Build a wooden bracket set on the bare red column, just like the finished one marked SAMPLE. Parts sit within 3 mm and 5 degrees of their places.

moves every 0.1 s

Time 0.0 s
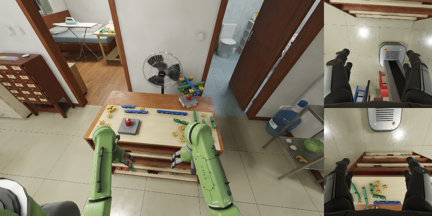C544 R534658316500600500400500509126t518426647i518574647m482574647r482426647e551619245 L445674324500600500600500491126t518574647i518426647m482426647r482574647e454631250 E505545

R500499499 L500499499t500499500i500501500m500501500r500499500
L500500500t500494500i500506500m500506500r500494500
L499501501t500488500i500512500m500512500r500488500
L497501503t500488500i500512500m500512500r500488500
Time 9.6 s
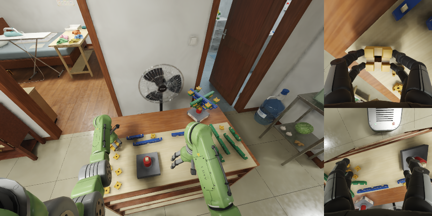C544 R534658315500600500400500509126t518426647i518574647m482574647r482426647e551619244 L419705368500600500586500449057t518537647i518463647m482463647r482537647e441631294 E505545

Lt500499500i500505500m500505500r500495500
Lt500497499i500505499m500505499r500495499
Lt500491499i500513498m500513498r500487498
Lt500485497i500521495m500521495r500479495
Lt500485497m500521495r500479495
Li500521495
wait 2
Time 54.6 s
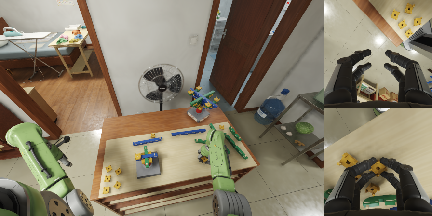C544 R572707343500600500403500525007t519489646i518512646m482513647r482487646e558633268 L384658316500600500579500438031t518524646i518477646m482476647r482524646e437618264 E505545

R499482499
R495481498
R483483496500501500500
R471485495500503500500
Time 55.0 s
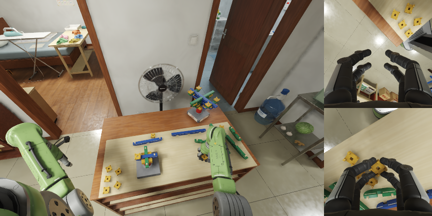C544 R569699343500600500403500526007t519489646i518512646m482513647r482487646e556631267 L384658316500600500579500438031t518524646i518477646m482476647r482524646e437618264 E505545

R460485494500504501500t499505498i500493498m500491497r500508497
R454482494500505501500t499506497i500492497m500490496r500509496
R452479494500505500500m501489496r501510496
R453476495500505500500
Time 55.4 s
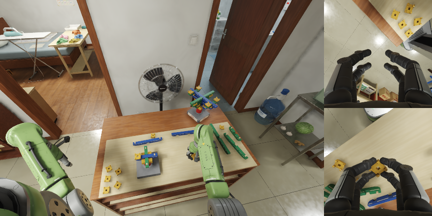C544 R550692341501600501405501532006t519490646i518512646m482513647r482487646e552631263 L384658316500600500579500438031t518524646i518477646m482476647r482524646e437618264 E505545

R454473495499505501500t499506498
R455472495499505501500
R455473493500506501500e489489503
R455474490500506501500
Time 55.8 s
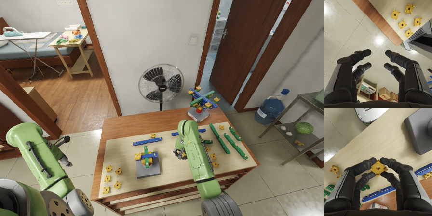C544 R530681339501600501408500540006t519490646i518512646m482513646r482487646e547628264 L384659316500600500579500438031t518524646i518477646m482476647r482524646e437619264 E505545

R454477487500505501500
R453481486500505501500i501493497m501491496r501508497
R453483485500505501500i501492497m501490496r501509497
R452486483499505501500t499505498i501493498m501491497r501508497
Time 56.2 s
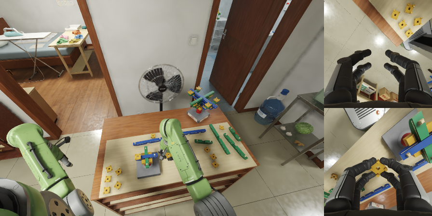C544 R510673334501600501412500547006t519490646i518512646m482513646r482487646e541626264 L384659316500600500579500438031t518524646i518477646m482476647r482524646e437619264 E505545

R453490482499505501500i501492497m501490496
R455492482500505501500t499506498i501492497m501490496r501509496
R460494484500504501500i501492497m501490496r501510496
R468498486i501492497m501490496r501509496
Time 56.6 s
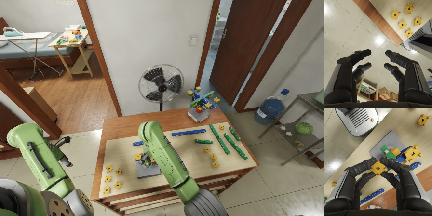C544 R490669327501600501415500553006t519490647i518512646m482513646r482487646e534625265 L384659316500600500579500438031t518524646i518477646m482476647r482524646e437619264 E505545

R478501490500501501500
R487503493t499505498i501493497m501491497r501508497
R495501497t499504498i501495498m501493497r501506498
Ri501495498m501493497r501506498
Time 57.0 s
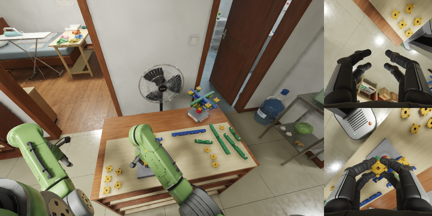C544 R483670324500600501416500554007t519489647i518512646m482513647r482487646e531625266 L384659316500600500579500438031t518524646i518477646m482476647r482524646e438619264 E505545

R501499499i501495498m501493497r501507498
Ri501495498m501492497r501507497
hold
R500502498
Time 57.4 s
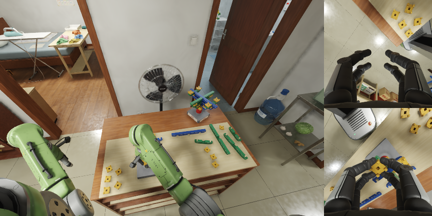C544 R483670324500600501416500554007t519489646i518512646m482513646r482487646e531625266 L384659316500600500579500438031t518524646i518477646m482476647r482524646e437619264 E505545

R500506498499501500500
R501510498
R501512499i501495498m501492498r501506498
R501508499
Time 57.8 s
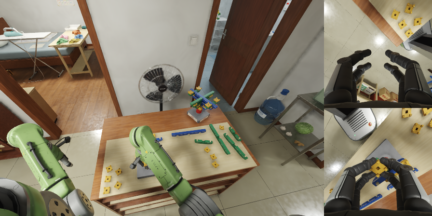C544 R483674324500600499416500555007t519489646i518512646m482513646r482487646e531627266 L384659316500600500579500438031t518524646i518477646m482476647r482524646e438619264 E505545

R501504499
R501502499500502501500
R501500499500503501500i501495498m501492497r501507498
hold
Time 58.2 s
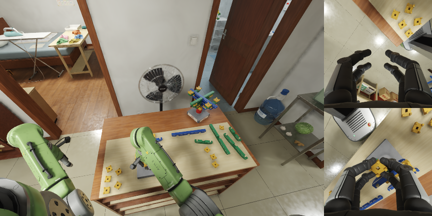C544 R482675324499600499418500557007t519489646i518512646m482513647r482486646e531628266 L384659316500600500579500438031t518524646i518477646m482476647r482524646e437619264 E505545

hold
R501500499
Ri501495498m501493497r501507497
Rt499503499i501496499m501494498r501505498
Rt500501500i500499500m500498500r500502500
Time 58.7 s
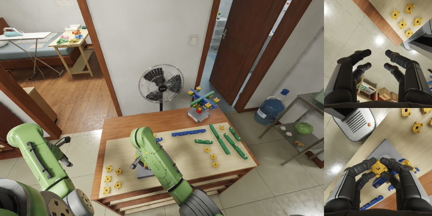C544 R482675324499600499418500557007t519489646i518512646m482513647r482487646e531628266 L384659316500600500579500438031t518524646i518477646m482476647r482524646e437619264 E505545

Rt500499500i500501500m500501500r500499500
Rt500499500i500501500m500501500r500499500
Rt500498500i500502500m500502500r500498500
Rt500498500i500502500m500503500r500497500
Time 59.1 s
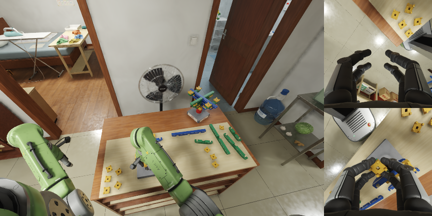C544 R482675324499600499418500557010t519488647i518514646m482514647r482485646e531628266 L384659316500600500579500438031t518524646i518477646m482476647r482524646e437619264 E505545

Rt500493500i500506500m500507500r500494500
Rt499491499i500507500m500508500r500493500
Rt499493500i500505500m500508500r500496500
Rt500498500m500507500r500499500
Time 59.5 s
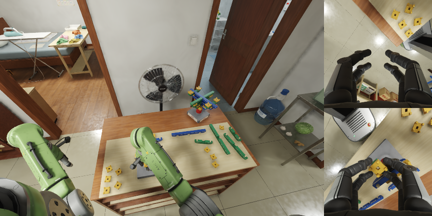C544 R482676324499600499418500557025t518479646i518520647m482520646r482479646e531628265 L384659316500600500579500438031t518524646i518477646m482476647r482524646e437619264 E505545

R501498499t500498500i500503500m500507500r500498500
R501492499t500498500i500503500m500507500
R501486499m500502500
R502482499m500498500
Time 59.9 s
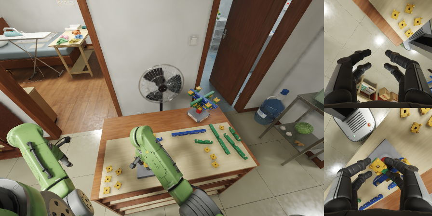C544 R483673324499600499418500557030t518477647i518523647m482527646r482477647e531627266 L384659316500600500579500438031t518524646i518477646m482476647r482524646e437619264 E505545

R506480500i500501500
R518484502500499499500
R531490504500497499500t500503500i500497500m500498500r500503500
R543495506500496500500t500502500i500498500r500502500
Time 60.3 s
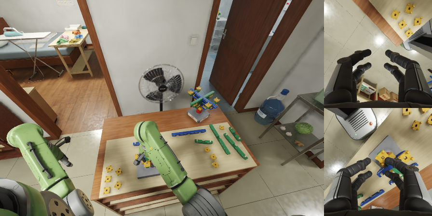C544 R490666325499600500417500555030t518477647i518523647m482524646r482477647e534624265 L385659316500600500579500438031t518524646i518477646m482476647r482524646e438619264 E505545

R551499507500495500500t500505498i500492498m500493498r500507498
R554503508500495499500t500501500i500499500m500499500r500501500
R554507508500494499500t500504499i500495499m500495499r500505499
R553510507500494499500t500499501i500502501m500500501r500498501
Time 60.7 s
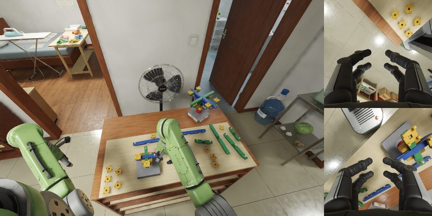C544 R512667328499600500413499548022t518481646i518519646m482521646r482481646e543625261 L384659316500600500579500438031t518524646i518477646m482476647r482524646e437619264 E505545

R553513506500494499500m500500501
R552517506500494499500
R552520506501495499500
R551522505501495499500
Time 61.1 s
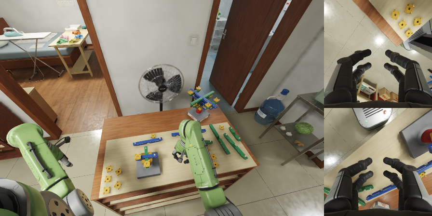C544 R534674331499600500409499541024t518480647i518520647m482521647r482480646e549628257 L384659316500600500579500438031t518524646i518477646m482476647r482524646e437619264 E505545

R550523503500494499500
R549524503500494499500
R549524503501494499500
R550524503501495499500
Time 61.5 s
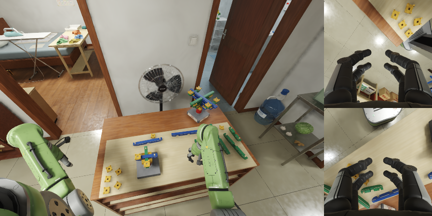C544 R555684333499600500405499533024t518480647i518520647m482521647r482480646e553631256 L384659316500600500579500438031t518524646i518477646m482476647r482524646e437619264 E505545

R550522503501495499500
R549521503501494499500
R548519504501494499500
R542516503500496499500
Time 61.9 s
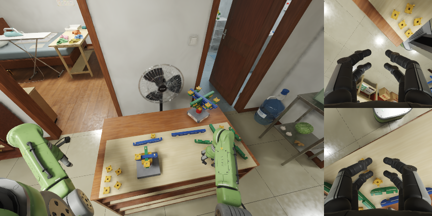C544 R576694334499600500403499525024t518480647i518520647m482521647r482480646e557633259 L384659316500600500579500438031t518524646i518477646m482476647r482524646e437619264 E505545

R535513502500497499500
R525510502
R516507501
R507504500
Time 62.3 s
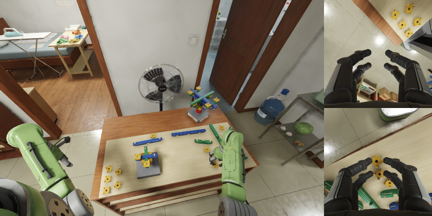C544 R587699335500600500402500522024t518480647i518520647m482521647r482480646e561633263 L384659316500600500579500438031t518524646i518477646m482476647r482524646e437619264 E505545

hold
hold
R500499498
R501500499
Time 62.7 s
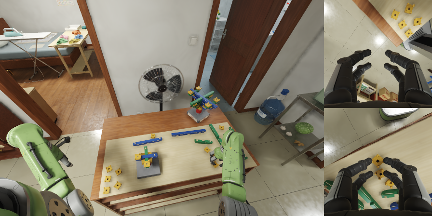C544 R588699335500600500402500522024t518480647i518520647m482521647r482480646e561633263 L384659316500600500579500438031t518524646i518477646m482476647r482524646e437619264 E505545

R501507499
R501514499
R501518499
R500518499
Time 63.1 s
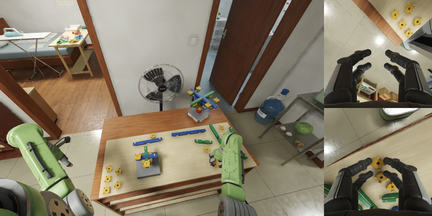C544 R588703335500600500402500522024t518480647i518520647m482521647r482480646e561635263 L384659316500600500579500438031t518524646i518477646m482476647r482524646e437619264 E505545

R500515499501500500500
R500510499
R501505499
hold
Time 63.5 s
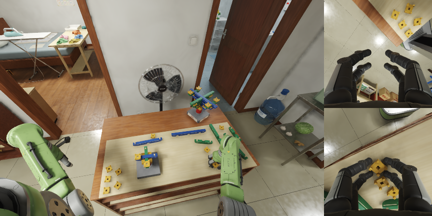C544 R588709335500600500402500522024t518480647i518520647m482521647r482480646e561636263 L384659316500600500579500438031t518524646i518477646m482476647r482524646e437619264 E505545

hold
Rt500503500i500497500m500497500r500502500
Rt500505500i500495500m500495500r500505500
Rt500505500m500495500
Rt500505500i500495500m500495500r500505500
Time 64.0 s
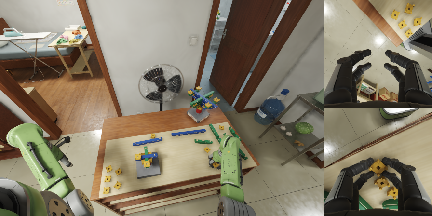C544 R588709335500600500402500522018t518483647i518517647m482518647r482482647e561636263 L384659316500600500579500438031t518524646i518477646m482476647r482524646e437619264 E505545

Rt500505500i500495500m500495500r500505500
Rt500505500i500495500m500495500r500505500
Rt500500499i500499500m500499500r500505500
Rt500503499i500495498m500495498r500504498
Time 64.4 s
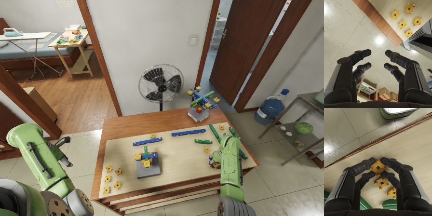C544 R588709335500600500402500522011t518487647i518514647m482514647r482486647e561636263 L384659316500600500579500438031t518524646i518477646m482476647r482524646e437619264 E505545

Rt500506497i500490496m500490496r500509496
Ri500491496r500507496
R500499499t500504498i500493497m500493497r500505497
Rr500505498
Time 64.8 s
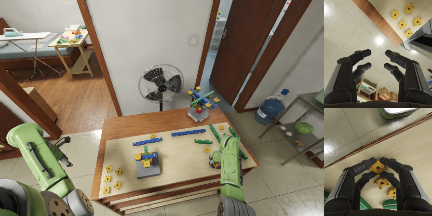C544 R588709335500600500402500522008t519488646i518512646m482512646r482487646e561636263 L384659316500600500579500438031t518524646i518477646m482476647r482524646e437619264 E505545

Ri500494498
Rt500505498m500495498
hold
R500499499r500506498
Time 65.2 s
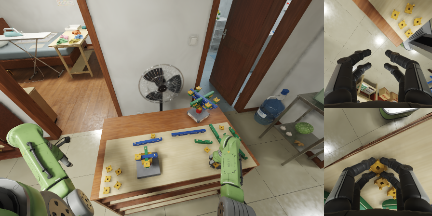C544 R588709335500600500402500522009t519488646i518512646m482512646r482487646e561636263 L384659316500600500579500438031t518524646i518477646m482476647r482524646e437619264 E505545

R500493499i500493497m500494498r500507498
R500486499t499505498
R498481500
R493481500
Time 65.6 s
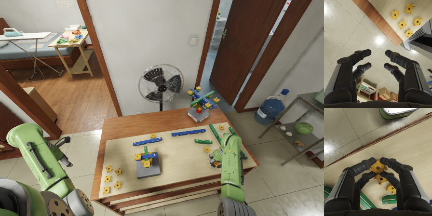C544 R588704335500600501402500522009t519488646i518512646m482513646r482487646e561635263 L384659316500600500579500438031t518524646i518477646m482476647r482524646e437619264 E505545

R481484503500502501500m500493497r500507497
R467487506500503501500t500506498i500492497m500492497r500508497
R456487508499504500500
R450485509500505500500i500491497
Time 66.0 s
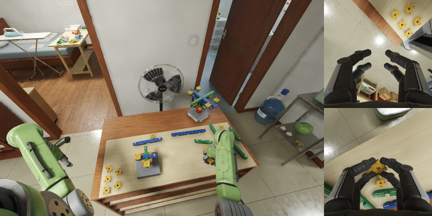C544 R575698338500600500403500526008t519488646i518512646m482512646r482487646e557634262 L384659316500600500579500438031t518524646i518477646m482476647r482524646e437619264 E505545

R448484508500506501500
R449483507500506501500
R449481507500506501500
R450479506500506501500
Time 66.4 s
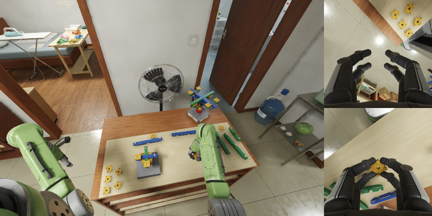C544 R555692341500600500406500533008t519488646i518512646m482512646r482487646e552633264 L384659316500600500579500438031t518524646i518477646m482476647r482524646e437619264 E505545

R451476505500506501500
R451475503500505501500
R452474502500505501500
R452474501500506501500e484486512 Le500501500
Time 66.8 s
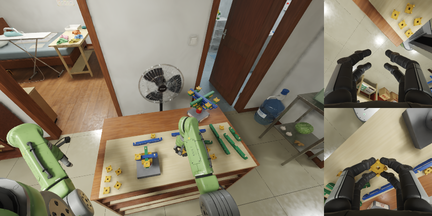C544 R531680344500600501409500542008t519488646i518512646m482512646r482487646e546630269 L384659316500600500579500438031t518524646i518477646m482476647r482524646e437619264 E505545

R451476501500506501500
R450479500500505501500
R449484500500505501500
R448487501500506501500
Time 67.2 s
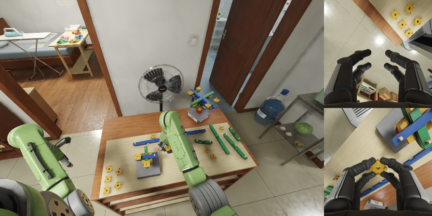C544 R512673344500600501413500549008t519488646i518512646m482512646r482487646e538626274 L384660316500600500579500438031t518524646i518477646m482476647r482524646e437620264 E505545

R447491502500506501500
R449495503500505501500
R456498502500504501500
R464501502500503501500
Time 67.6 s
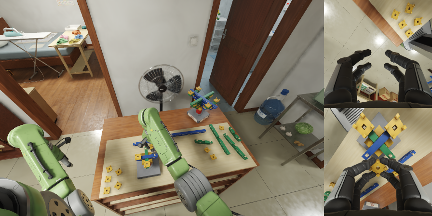C544 R487670346501600500417500556008t519488646i518512646m482512646r482487646e527622281 L384660316500600500579500438031t518524646i518477646m482476647r482524646e438620264 E505545

R475503502
R485503501
R494502500
hold
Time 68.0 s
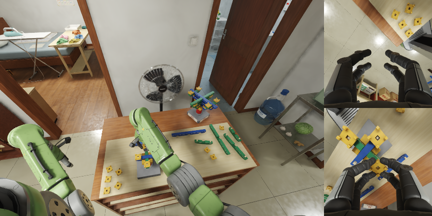C544 R479671347500600500418500558008t519488646i518512646m482512646r482487646e522620284 L385660316500600500579500438031t518524646i518477646m482476647r482524646e438620264 E505545

R501499499501500501500
hold
hold
Rt499506498i501491496m501492497r501508497
hold
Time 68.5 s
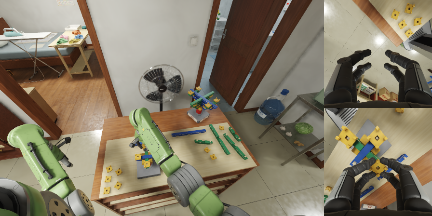C544 R479671347499600500418499558008t519488646i518512646m482512646r482487646e522621284 L384660316500600500579500438031t518524646i518477646m482476647r482524646e438620264 E505545

hold
R502499498
Ri501491496m501492497r501508496
Ri501491496m501492497r501508496
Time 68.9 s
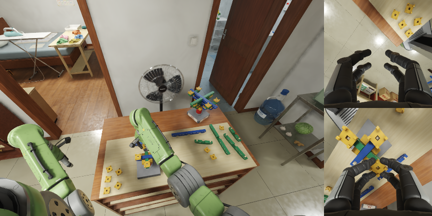C544 R479671347499600501418499558008t519488646i518512646m482512646r482488646e522621283 L384660316500600500579500438031t518524646i518477646m482476647r482524646e438620264 E505545

Ri501491496m501492497r501508497
Ri501491496m501492497r501508497
R502501499499501500500i501491496m501492497r501508497
R502503499499502500500i501491496m501492497r501508497
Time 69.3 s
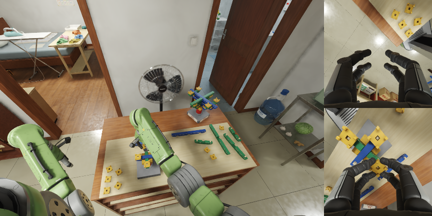C544 R479671347500600500419500558008t519488646i518512646m482512646r482487646e523621284 L384660316500600500579500438031t518524646i518477646m482476647r482524646e438620264 E505545

R502506499499502500500i501491496m501492497r501508497
R501510499i501491496m501493497r501508497
R501510499i501491496m501493497r501508497
R501506499i501491496m501493497r501508497
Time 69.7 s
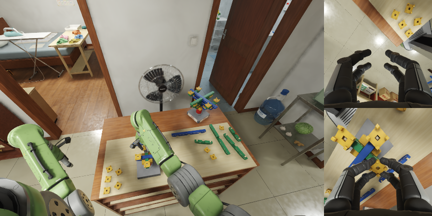C544 R479675347500600499420501559008t519488646i518512646m482512646r482487646e522622284 L384660316500600500579500438031t518524646i518477646m482476647r482524646e438620264 E505545

R501503499i501491496m501493497r501508497
Ri501491497m501493498r501508497
Ri501491497m501493498r501508497
Ri501491497m501493498r501508497
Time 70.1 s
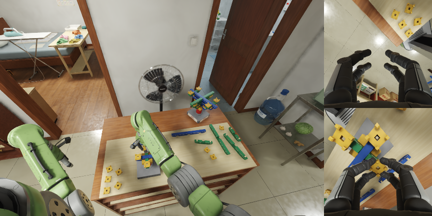C544 R479676347500600499420500559008t519488646i518512646m482513646r482488646e523622284 L384660316500600500579500438031t518524646i518477646m482476647r482524646e438620264 E505545

Ri501491496m501492497r501508497
Rt500503499i501495499m501496499r501504499
Rt500499500i500499500m500499500r500501500
Ri500501500m500501500r500499500
Rt500498500i500502500m500502500r500498500
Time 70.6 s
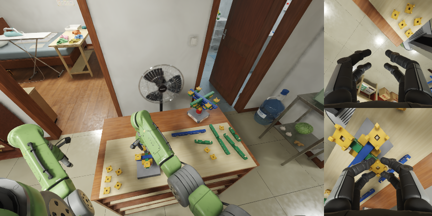C544 R479676347500600499420500559011t519487647i518513647m482514646r482486646e523622284 L384660316500600500579500438031t518524646i518477646m482476647r482524646e438620264 E505545

Rt500498500i500502500m500503500r500498500
Rt500497500i500503500m500503500r500497500
Rt500493500i500507500m500507500r500493500
Rt500494500i500506500m500505500
Rt500496500i500504500r500496500
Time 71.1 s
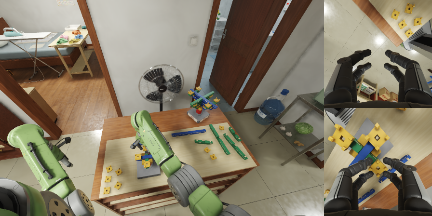C544 R479676347500600499420500559024t519480647i518520647m482520646r482480646e523622284 L384660316500600500579500438031t518524646i518477646m482476647r482524646e438620264 E505545

hold
R501495499t500497500i500503500m500503500r500497500
R501488499m500503500
R502483499i500503500
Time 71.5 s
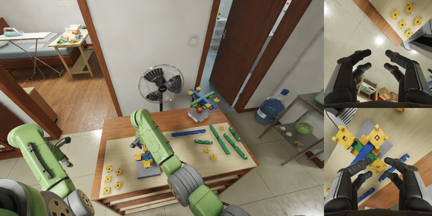C544 R479673347500600499420500559030t519477647i518523647m482523647r482477646e523622284 L384660316500600500579500438031t518524646i518477646m482476647r482524646e438620264 E505545

R504481499
R512483500500497499500
R525488500500491499500
R535493500500487500500t500501500i500499500m500499500
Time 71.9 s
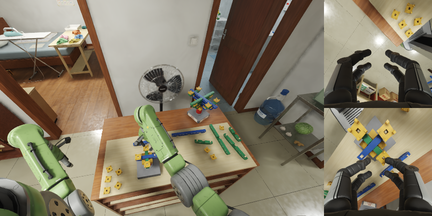C544 R487667347500600499415500552031t519476647i518524647m482523647r482476646e525620283 L385660316500600500579500438031t518524646i518477646m482476647r482524646e438620264 E505545

R540497500500484500500t500504499i500493498m500494498r500505499
R541500499500482500500t500502500i500498500m500498500r500501500
R541503499500481500500t500502500i500497500m500497500r500502500
R541506499500481499500t500505499i500494499m500494499r500506499
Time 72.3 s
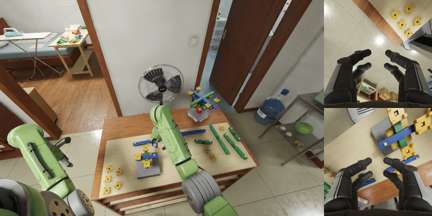C544 R504668347499600500404499528025t519479646i518520646m482520646r482478646e534622279 L384660316500600500579500438031t518524646i518477646m482476647r482524646e437620264 E505545

R540508498500481499500t500501500i500499500m500499500r500500501
R539510497500481499500i500501501m500501501r500500501
R539512497500482499500i500504501
R538513496500482500500
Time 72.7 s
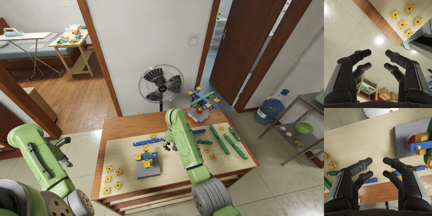C544 R520672346500600500400500500024t519480646i518520647m482520647r482479647e541624274 L384660316500600500579500438031t518524646i518477646m482476647r482524646e437620264 E505545

R538515496500481500500t500499500i500501500m500501500
R538516497500481499500
R538516498500482499500
R537516498500482500500
